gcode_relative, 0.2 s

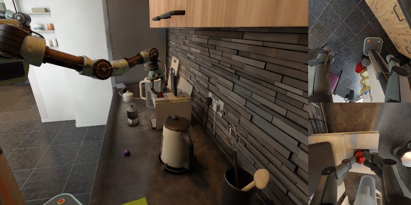R 686 -433 232, 12 -19 -98, -70 68 -22, 15, tips 0 -17 145, 12 15 146, -12 16 146. L 315 326 438, 0 0 -100, 0 -100 0, 126, tips 0 75 145, 12 -74 147, -12 -74 147. Camera -149 -1027 605, 73 56 -40, 60 -80 -2

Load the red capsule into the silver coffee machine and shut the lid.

T1 G91 G1 X0.1 Y0.4 Z-5.6 A0.0 B0.0 C0.0 S0.3
